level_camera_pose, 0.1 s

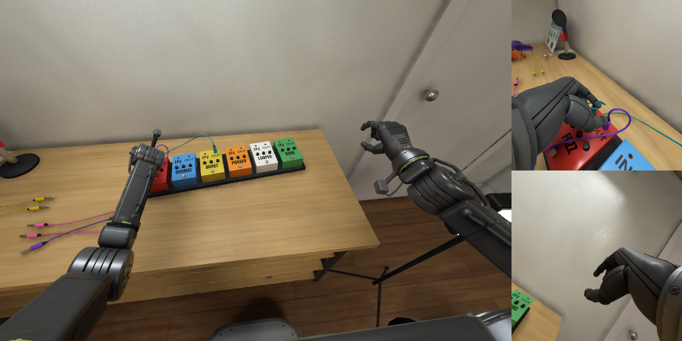R 279 334 404, -16 61 77, -13 -79 60, 15, tips 13 20 104, 13 59 105, 5 36 62, -8 34 55, -18 33 50. L -384 524 540, 8 72 69, 99 1 -12, 9, tips 13 -24 104, 13 -54 105, 5 -37 60, -8 -34 52, -18 -33 47. Base. Head -6 49. Camera 657, 0 76 65, 100 0 0
R570583351484561577487421560015t500500500i500500500m500500500r500500500l500500500 L404631385508572569599501488009t500500500i500500500m500500500r500500500l500500500 B500500500 E500500

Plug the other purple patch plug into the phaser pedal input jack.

R570583350484561578487421560015 L397621375504579561598509482016t499505501i499494500m500500501r500499503l500500502 E499500
